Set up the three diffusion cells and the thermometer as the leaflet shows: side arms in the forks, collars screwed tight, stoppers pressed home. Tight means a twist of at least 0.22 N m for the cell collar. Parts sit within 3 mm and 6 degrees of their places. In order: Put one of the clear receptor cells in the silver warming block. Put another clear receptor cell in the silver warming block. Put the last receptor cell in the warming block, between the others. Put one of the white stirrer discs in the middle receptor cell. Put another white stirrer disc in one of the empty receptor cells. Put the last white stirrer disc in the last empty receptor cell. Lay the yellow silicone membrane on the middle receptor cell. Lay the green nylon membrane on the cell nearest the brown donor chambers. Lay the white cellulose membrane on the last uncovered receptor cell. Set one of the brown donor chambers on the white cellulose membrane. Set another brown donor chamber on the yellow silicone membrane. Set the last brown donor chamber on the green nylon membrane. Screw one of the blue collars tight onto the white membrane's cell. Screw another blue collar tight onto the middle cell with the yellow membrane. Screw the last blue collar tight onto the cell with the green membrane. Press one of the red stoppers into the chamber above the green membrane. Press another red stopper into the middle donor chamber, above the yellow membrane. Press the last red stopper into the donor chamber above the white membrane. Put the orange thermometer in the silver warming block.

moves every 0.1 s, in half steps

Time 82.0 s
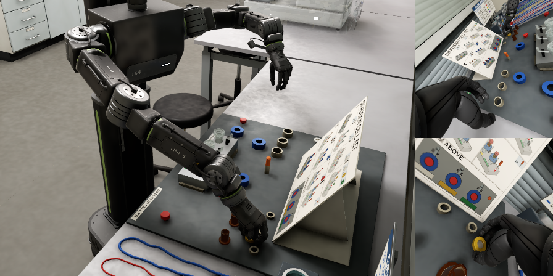C533 R532696439500600500585500447027t513520604i520562606m505559605r492534556l482533550e450627484 L565656584500600500457500591028t512481604i520441605m505440605r491466555l482468550e532622675

R496500501500500500500t499499500i500493499m501500500
Ri500493500m500501500
Rt500502500i499499500m500498500
Rt500509498i499498499m500496499r500500499l500500498
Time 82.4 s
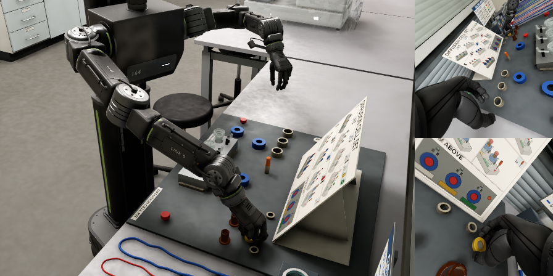C533 R532696439500600500585500447026t513519604i521557606m505558605r492534556l482533550e450627484 L565656584500600500457500591028t512481604i520441605m505440605r491466555l482468550e532622675

Rt501514497i499497498m500494498r500500497l501500498
Ri499496499
R497496503i499495499m500494498l501500498
R497472509t501512497r500500498e490470486
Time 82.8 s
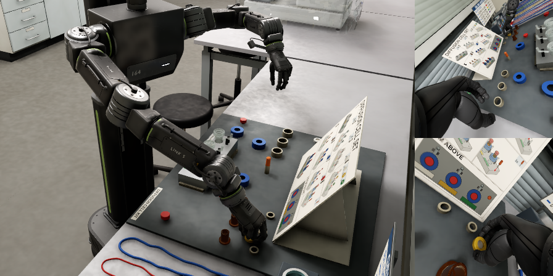C533 R532696439500600500585500447023t513521604i520558605m505557605r492533553l483533548e450627484 L565656584500600500458500591028t512481604i520441605m505440605r491466555l482468550e532622675

R493446521500496500500r500500498l500500498e474442472
R483420547500486500500r500500498l500500498
R468410578500474500500
R457414608500464500500r500500498l500500498
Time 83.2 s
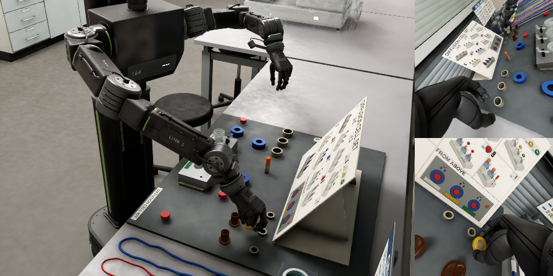C533 R531687444500600499588499452023t513522604i520558605m505557605r492533551l482533546e444616479 L565656584500600500458500591028t512481604i520441605m505440605r491466555l482468550e532622675

R452426627502458501500
R450440639502452501500e429432472
R451450644502450501500r500501498l500501499e441444481
R450460646502446501500e450456486
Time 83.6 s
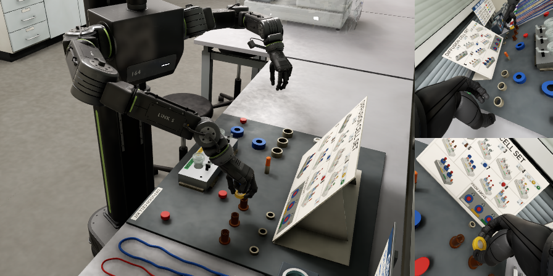C533 R525677463501600498596499473023t513522604i520558605m505557605r492533549l482533544e433604473 L565656584500600500457500591028t512481604i520441605m505440605r491466555l482468550e532622675

R447466647504446501500e455464490
R447472649504446501500e464470494
R447476649504446501500r499501499l500501499e470474496
R448482651502446501500e484480498
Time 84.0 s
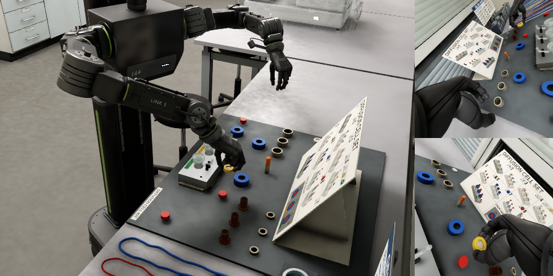C533 R517672485500600499600500500023t513522604i520558605m505557605r492534548l482534544e426599472 L565656584500600500458500591028t512481604i520441605m505440605r491466555l482468550e532622675

R448484651502448501500e493482502
R448490651502452501500
R449494649502456501500
R453502636502466501500
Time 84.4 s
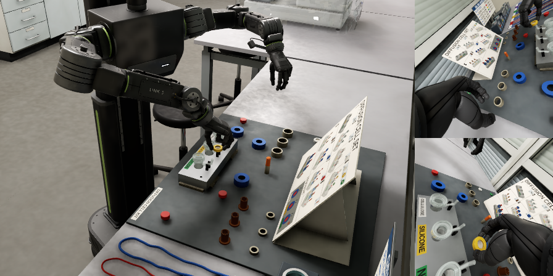C533 R510670508501600499597500525023t513522604i520558605m505557605r491535547l482535543e426596472 L565656584500600500458500591028t512481604i520441605m505440605r491466555l482468550e532622675

R460508617502476501500
R472512579
R482514545
hold
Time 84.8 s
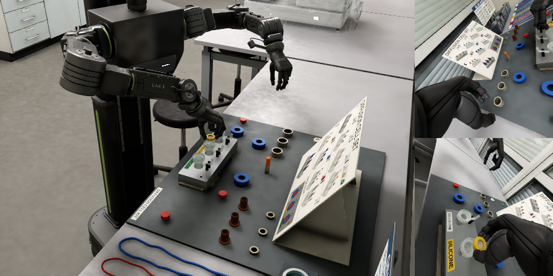C533 R506672522500600500594500535023t513522604i520558605m505557605r491535547l482535543e428599473 L565656584500600500458500591028t512481604i520441605m505440605r491466555l482468550e532622675

hold
R497502503
hold
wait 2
R497506501
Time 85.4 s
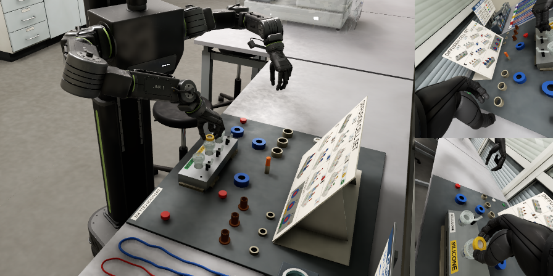C533 R505673523500600500594500535023t513522604i520558605m505557605r491535547l482535543e428600473 L565656584500600500457500591028t512481604i520441605m505440605r491466555l482468550e532622675

R497514501
R497520501
R497520501
R497516501
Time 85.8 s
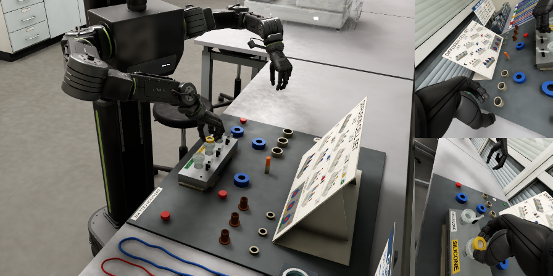C533 R505675523500600500594500535023t513522604i520558605m505557605r491535547l482535543e429602473 L565656584500600500457500591028t512481604i520441605m505440605r491466555l482468550e532622675

hold
R496504501
hold
hold
hold
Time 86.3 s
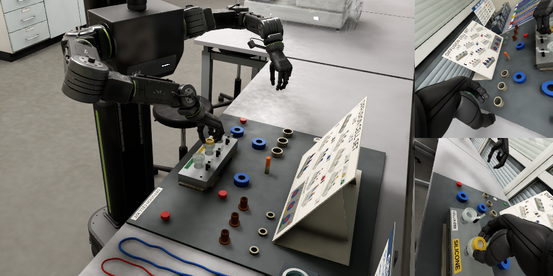C533 R505677523500600500594500535023t513522604i520558605m505557605r491535547l482535543e429603472 L565656584500600500457500591028t512481604i520441605m505440605r491466555l482468550e532622675

Rt500509498i500496499m500495498r500501500 Lt500503500i500497500m500497500
Rt500503500i500499500m500498500 Lt500508500i500491500m500492500
Rt500499500i500501500m500501500r500499500 Lt500513500i500486500m500487500
Rt500499500i500502500m500502500r500499500 Lt500511500
Rt500499500i500502500m500502500
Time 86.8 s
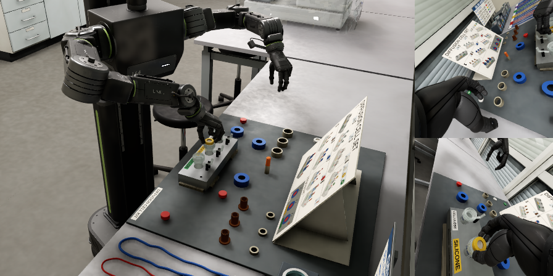C533 R505677523500600500594500535026t513520605i520559605m505558605r491535547l482535543e429603472 L565656584500600500457500591051t512492605i520429606m505429605r491466555l482468550e532622675

Rt500498500i500503500m500503500
Rt500494500i500506500m500507500r500500501l500500501
Rt500493500i500506500m500509500r500500503l501498502
Rm500508500r500499503l500499504
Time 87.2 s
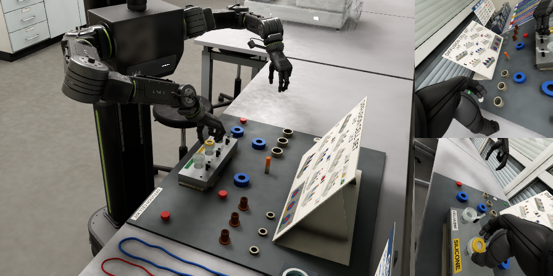C533 R505677523500600500594500535037t513515605i520564605m505565605r492534548l482534544e429603472 L565656584500600500458500591056t512495605i520427605m505427605r491466555l482468550e532622675

Rm500503500r500499506l500499503
hold
Rm500499500l500500501
R497496497r500500502l500500501 L501500498
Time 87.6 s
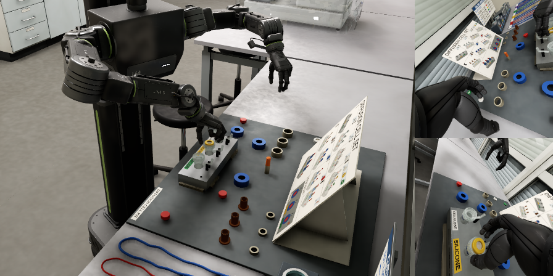C533 R505677523500600500594500535042t513512605i520566605m505568605r492533554l482533547e429603472 L565656584500600500457500591056t512495605i520427605m505427605r491466555l482468550e532622675

R497484480 L518508485
R491472459500502500500l500500501e473462497 L541518470500498500500
R468462429500512500500l501500501e436458490 L571530451500494500500
R441458409500522500500l501500501e399462485 L592538438500490500500
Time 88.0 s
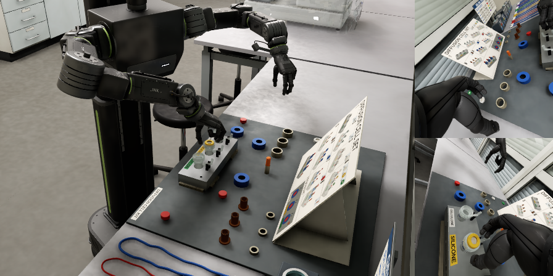C533 R504674518500600500594500534042t513512605i520566605m505567605r492533555l482533548e425599472 L570658580500600500457500590056t512495605i520427605m505427605r491466555l482468550e537619672

R416460398500532500500l501500502e369468487 L607544428499486497500
R397462395500538500500 L612548423499482497500
R388464398500542500500 L617548423499480497500
R382464403500546500500 L619548424499480497500
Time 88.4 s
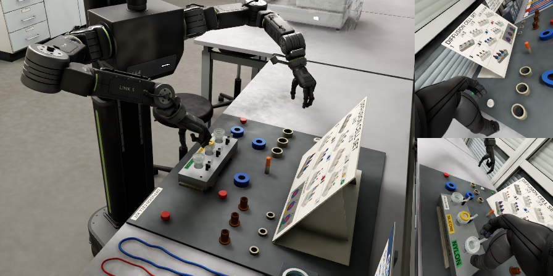C533 R491668503501600500599499517042t513512605i520566605m505567605r492533555l482533550e404596470 L587665569499600500450499586056t512495605i520427605m505427605r491466555l482468550e550612659

R379466406500548500500 L619548424499478497500
R375468409499550502500 L619548422499478496500e562466369
R375470411499552502500e339544553 L619548422499478496500
R372472412501554503500e345552566 L619546422499480496500
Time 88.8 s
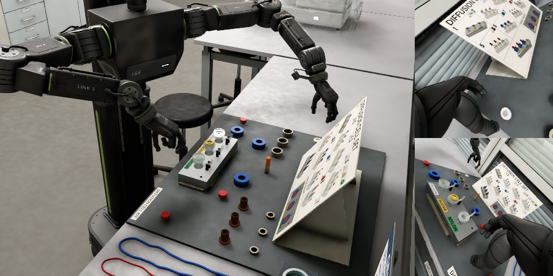C533 R473663488501600500600499491042t513512605i520566605m505567605r492533555l482533550e378599475 L605673557499600500441499580056t512495605i520427605m505427605r491466555l482468550e560607640

R369472415501552503500e353560577 L621548422499480496500
R368474417501552503500 L619546424499482496500
R365474420499548502500 L608542430499486496500
R364476424499548502500 L592536439
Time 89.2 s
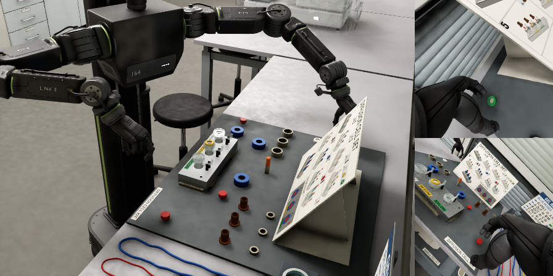C533 R454659475501600500594499465042t513512605i520566605m505567605r492533555l482533550e356608488 L623680546499600501434499575056t512495605i520427605m505427605r491466555l482468550e564609618

R359480430499544502500 L562530458499494497500
R358482441499538502500e421574608 L533524478
R370490460499528502500e438570601 L513516492
R390496480499518502500
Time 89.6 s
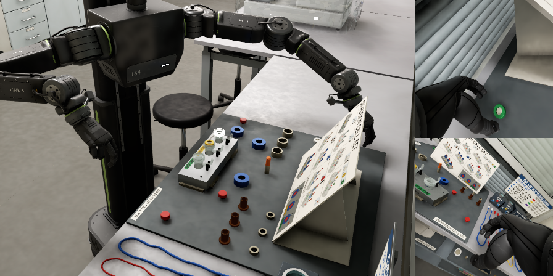C533 R433656465501600500584499446042t513512605i520566605m505567605r492533555l482533550e343619505 L631684541499600500432499573056t512495605i520427605m505427605r491466555l482468550e564616606

R426500493
R458502498 L500502500
R481500500
hold
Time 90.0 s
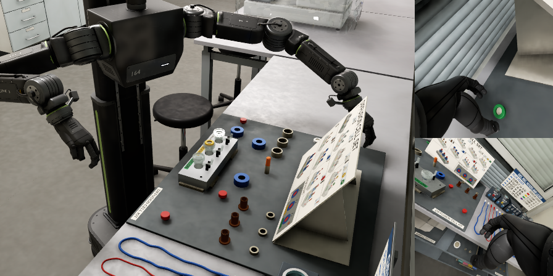C533 R424656464501600500582499443042t513512605i520566605m505567605r492533555l482533550e339624512 L631685541500600500432500573056t512495605i520427605m505427605r491466555l482468550e564617606

hold
hold
hold
hold
L497514501t500495500i500505500m500505500
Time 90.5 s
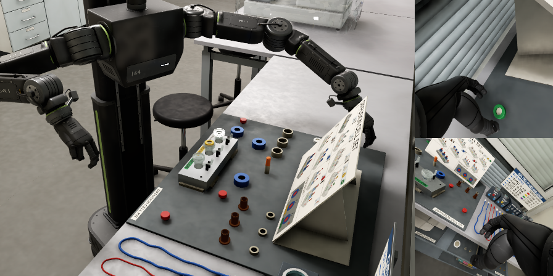C533 R424656464500600500582500443042t513512605i520566605m505567605r492533555l482533550e339624512 L631685541500600500432500573056t512495605i520427605m505427605r491466555l482468550e564617606

L496528501
L494544500t500495500i500505500m500505500
L495550502t500496500i500505500m500505500
L495546502498500499500t500496500
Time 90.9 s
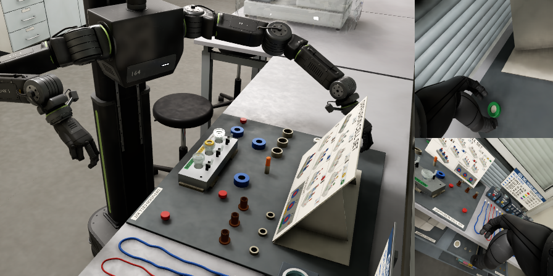C533 R424656464500600500582500443042t513512605i520566605m505567605r492533555l482533550e339624512 L631691540500600500432500573043t513489605i520433605m505433605r491466555l482468550e563620604

L497540503i500502500m500502500
L497526501t501492499i499504499m500504499r500500498l501499499
Lt500500499i500501500m500501500r501500500l501500501
Lt500496500i500503500m500503500r500500499l501500500
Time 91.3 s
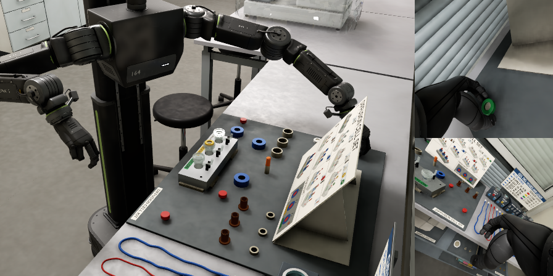C533 R424656464500600500582500443042t513512605i520566605m505567605r492533555l482533550e339624512 L630695540500600500432500573036t513484604i520436605m505436605r492466555l482467550e563624603

Lt500502500i500499500m500499500r500500501l500500501
Li500499500m500499500
Lt500502500
Lt500498500i500503500m500503500
Lt500496500i500505500m500505500
hold
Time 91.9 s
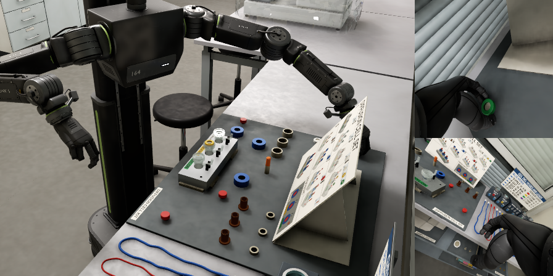C533 R424656464500600500582500443042t513512605i520566605m505567605r492533555l482533550e339624512 L630696540500600500432500573031t513483604i520439605m505439605r492466555l482467550e562624603

Lt500496500i500504500m500505500
Lt500497500i500504500m500505500
Lt500497500i500504500m500505500
Lt500502500i500505500m500501500
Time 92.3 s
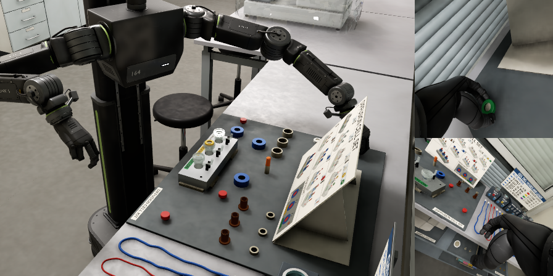C533 R424656464500600500582500443042t513512605i520566605m505567605r492533555l482533550e339624512 L630695540500600500432501573026t513481604i520443605m505443605r492466555l482467550e562624603

Lt500498500i500501500m500501500
Lt500492499i499502500m500503499r500500499l500500499
Lt501486497i499503499m500505498r500500497l500500498
L497496503l501500498
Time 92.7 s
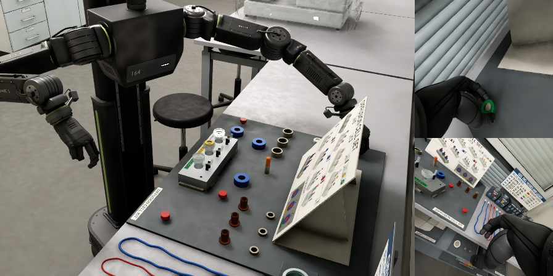C533 R424656464500600500582500443042t513512605i520566605m505567605r492533555l482533550e339624512 L630695540500600500432500573024t513480604i520443606m505444605r492466554l482467549e562624603

L483484513t501487497i499507498m500507498l501500498
L462468523r500500498l501499498e514442556
L430456535500504500500r500500498e514426592
L401446539500510500500r500500498l500500498e506424613
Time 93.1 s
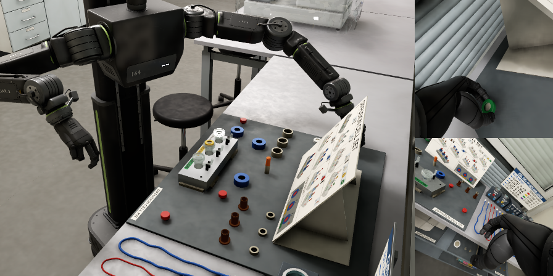C533 R424656464500600500582500443042t513512605i520566605m505567605r492533555l482533550e339624512 L625691543501600500432501574024t513480604i520443605m505444605r492466551l483466547e564617609

L377444535499516502500
L364444524499520502500r500500498l500500498
L358448511499522502500
L356454499501524503500
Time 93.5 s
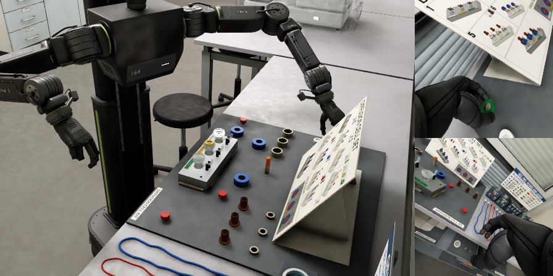C533 R424656465500600500582500443042t513512605i520566605m505567605r492533555l482533550e339624512 L606683547501600500440501580024t513480604i520443605m505444605r492466549l482467545e564609626

L355458489501524503500r500499498l500499498
L354462480501526503500
L354464473499528502500
L356468468499530502500e498490506
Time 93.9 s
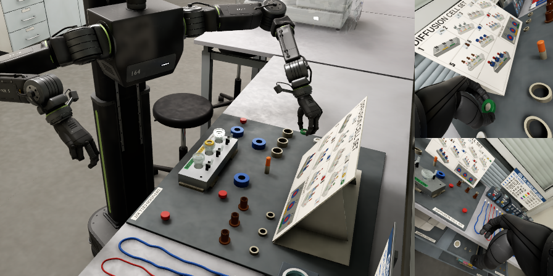C533 R424656464500600500582500443042t513512605i520566605m505567605r492533555l482533550e339624512 L584678544501600500451501587024t513480604i520443605m505444605r492465548l482466543e562607634

L359470462499530502500r500499499l500499500e502486488
L358474458499530502500e506484470
L359478454502530501500
L358478451502530501500
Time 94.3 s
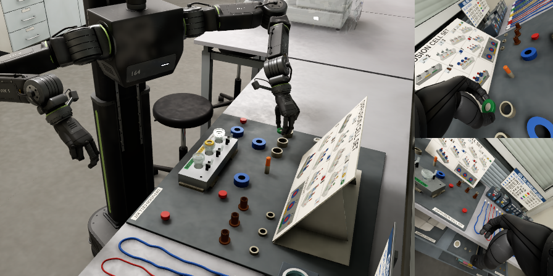C533 R424656464500600500582500443042t513512605i520566605m505567605r492533555l482533550e339624512 L563674537501600500465501594024t513480604i520443605m505444605r492465547l482465543e562605631

L361482448502530501500
L362484446499530502500
L363486443499530502500e507488409
L364488441499528502500e504488400
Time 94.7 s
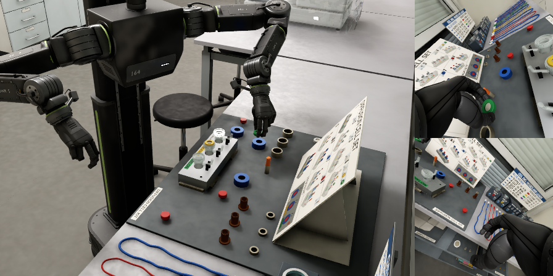C533 R424656464500600500582500443042t513512605i520566605m505567605r492533555l482533550e339624512 L542672529501600500480500598024t513480604i520443605m505444605r492465547l482465543e564604620

L365488439499528502500e496486386
L367490438499526502500
L368492436500524500500
L369494434500524500500
